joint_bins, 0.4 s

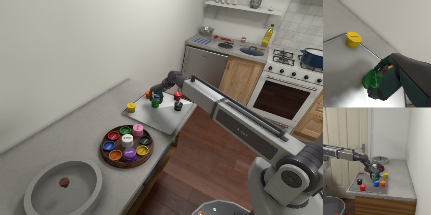R joints 47 91 193 15 -57 -26, 618 -523 910, 0 0 -100, 90 -43 0, 49, tips 15 13 122, 24 77 123, 6 77 123, -9 31 78, -18 32 70. Torso joints 601. Camera 508 419 1565, 5 -80 -60, -99 -13 9

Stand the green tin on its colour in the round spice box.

128 129 128 127 127 129 88 129 138 125 128 121 127 128 121 126 128 127 126 129 127 124 128
